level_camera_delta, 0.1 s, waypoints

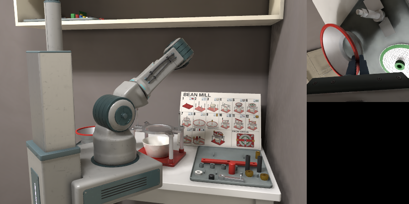R -246 410 1408, -44 80 40, 59 59 -55, 7. Base. Camera 495, 0 17 98, 100 0 0

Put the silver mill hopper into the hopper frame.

R499467500501499501493 B501500500
